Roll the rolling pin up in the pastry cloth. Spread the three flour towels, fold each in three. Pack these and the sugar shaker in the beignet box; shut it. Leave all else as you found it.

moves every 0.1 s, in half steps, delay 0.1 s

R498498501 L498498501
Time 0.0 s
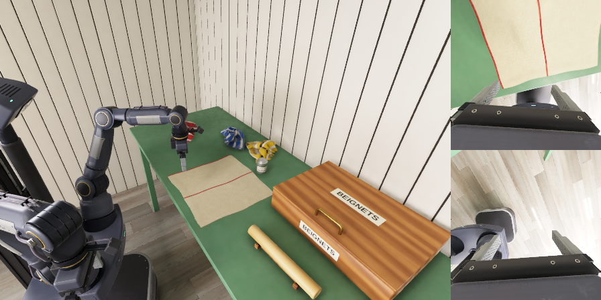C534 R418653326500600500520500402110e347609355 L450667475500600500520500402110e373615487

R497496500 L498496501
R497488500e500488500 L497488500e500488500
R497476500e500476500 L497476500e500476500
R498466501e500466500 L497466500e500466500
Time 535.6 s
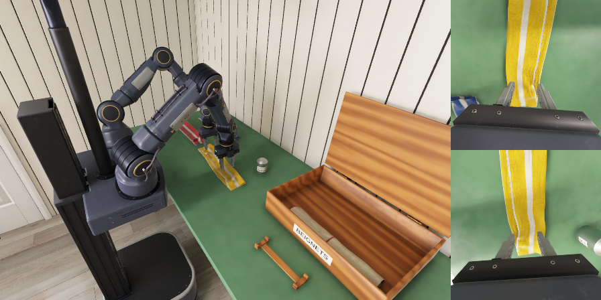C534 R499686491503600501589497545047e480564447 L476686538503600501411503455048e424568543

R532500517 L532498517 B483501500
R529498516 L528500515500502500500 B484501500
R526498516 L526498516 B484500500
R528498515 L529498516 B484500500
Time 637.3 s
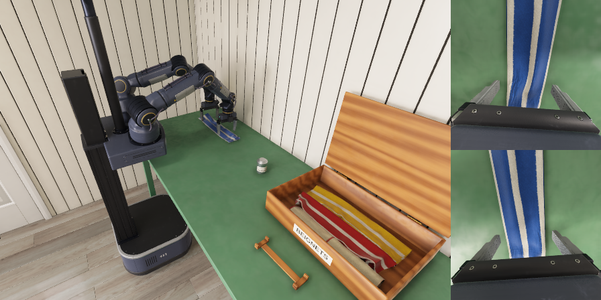C534 R499697600496600497585505553110e469589549 L468697648496600497415495447110e432590600

R495512496 L495512496
R495510496 L495510496
L496506498
L497502500
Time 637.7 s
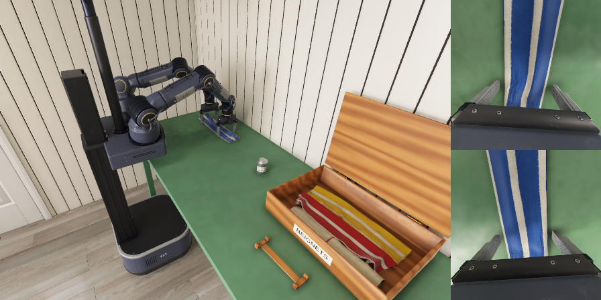C534 R498700599496600497585505553110e470591549 L468700647496600497415495447110e433593599

R499500498
hold
R496500498
R490500493 L489500495
R482498488 L482500488
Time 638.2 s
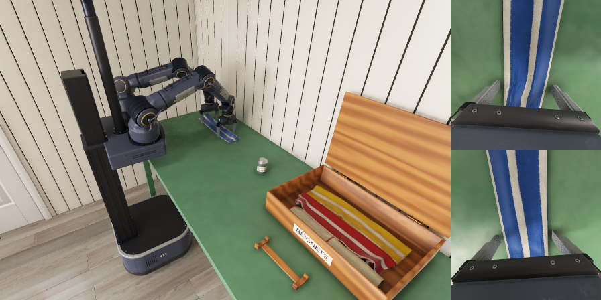C534 R498700599496600497585505553110e470590549 L467700647496600497415495447110e433592599

R477498485 L477498485
R475498486 L477498485
R478498486 L479498488
R479498488 L482500488
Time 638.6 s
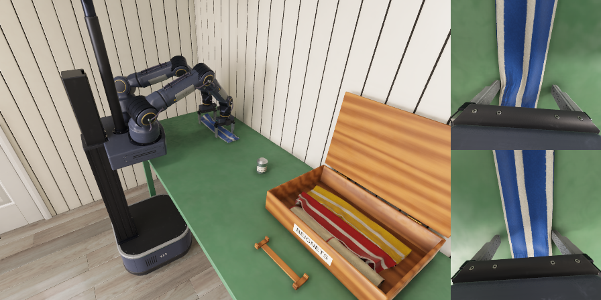C534 R494700597496600497585505553110e469588548 L464700645496600497415495447110e432590598

R487498492 L487498492
hold
hold
hold
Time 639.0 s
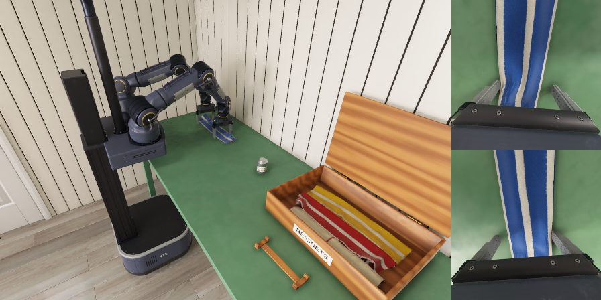C534 R492700595496600497585505553110e469586548 L461700644496600497415495447110e432588597

hold
B498500500
B492500500
B482500500
B472500500
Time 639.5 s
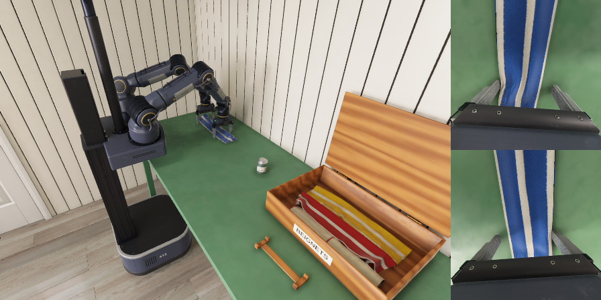C534 R491700594496600497585505553110e465585546 L460700643496600497415495447110e428588595

B464500500
B457499501
R499500498 B449499501
B442499500
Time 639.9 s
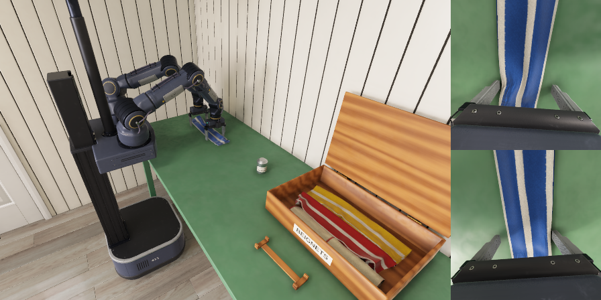C534 R478700587496600497585505553110e455585539 L447700635496600497415495447110e418588589

B437500500
B434500501
L500500500 B432499501
B432499500
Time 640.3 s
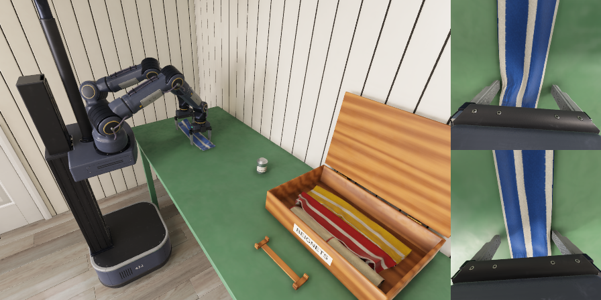C534 R455700573496600497585505553110e432585526 L424700622496600497415495447110e395588575

B430499500
B432499501
B435499501
B438500500
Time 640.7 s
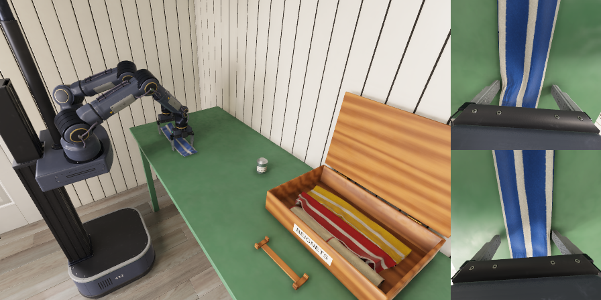C534 R430700558496600497585505553110e407586510 L399700606496600497415495447110e370588560

B445500500
B450500501
B459499501
R501500502 B466499500
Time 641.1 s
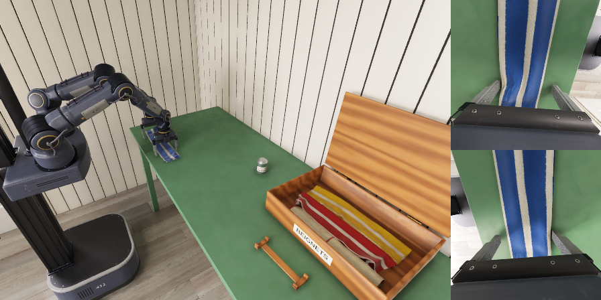C534 R408700545496600497585505553110e386586498 L378700593496600497415495447110e348588547

B474500500
B484500500
hold
hold
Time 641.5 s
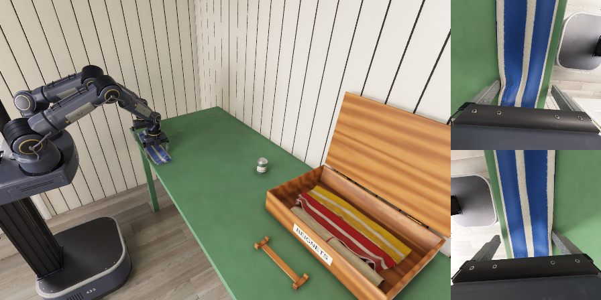C534 R398700539496600497584505553110e376586491 L367700587496600497415495447110e338588541

hold
hold
hold
hold
